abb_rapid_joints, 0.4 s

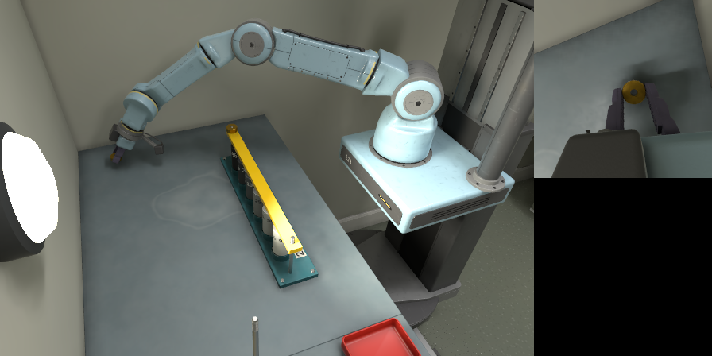R joints 30 71 16 56 -15 26 -22, 787 -287 36, 54 -7 -84, -12 -99 1, 28. Torso joints 502. Camera 710 698 736, -27 -71 -65, -94 35 0
MoveAbsJ [30.3,71.0,15.9,55.7,-15.4,26.4,-22.1], vmax, fine, tool0;
g_MoveTo 28.3;
Set_torso [502.1];

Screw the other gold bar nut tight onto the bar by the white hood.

MoveAbsJ [24.8,60.4,10.5,80.1,-10.5,9.1,-10.0], vmax, fine, tool0;
g_MoveTo 21.8;
